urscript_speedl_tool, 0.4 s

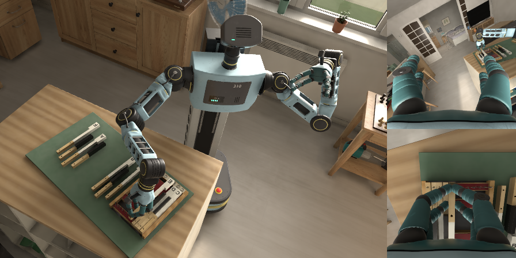R -81 1092 503, -24 94 -26, -77 -2 63, 0, tips 19 -5 131, 19 7 131, -19 12 131, -19 -11 131. L 532 744 874, -60 8 -79, -70 42 58, 112, tips 19 66 131, 19 -66 131, -19 -66 131, -19 66 131. Base. Camera 1184, 9 76 64, 99 -12 0

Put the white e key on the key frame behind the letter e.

speedl(in_tool([-0.007, 0.001, 0.019, 0.01, 0.00, -0.02]), a=5) # right
rq_move(255) # right
set_thumb([0.000, 0.000, 0.000]) # right
set_index([0.000, 0.000, 0.000]) # right
set_middle([0.000, 0.000, 0.000]) # right
set_ring([0.000, 0.000, 0.000]) # right
speedl(in_tool([0.000, 0.000, 0.000, 0.00, 0.00, 0.00]), a=5) # left
rq_move(0) # left
set_thumb([0.000, 0.000, 0.000]) # left
set_index([0.000, 0.000, 0.000]) # left
set_middle([0.000, 0.000, 0.000]) # left
set_ring([0.000, 0.000, 0.000]) # left
set_base([0.000, 0.000, 0.000])
